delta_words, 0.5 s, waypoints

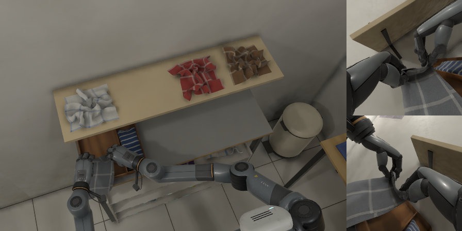R -232 1377 550, -59 74 32, -65 -67 36, 0, tips 16 38 125, 24 51 125, 6 51 126, -13 48 121. L -309 1373 531, -1 74 67, 3 67 -74, 0, tips 17 -43 122, 24 -58 125, 6 -56 124, -13 -52 121. Base. Camera 1501, 2 88 48, 100 -3 0

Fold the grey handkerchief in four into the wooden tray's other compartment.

R right 3 up 8 near 4 tipaway 0t503525490i499485494m500491495r500500500 L right 1 up 4 near 6 open 1t501496499i500505498m500501500r500500500 B500500500
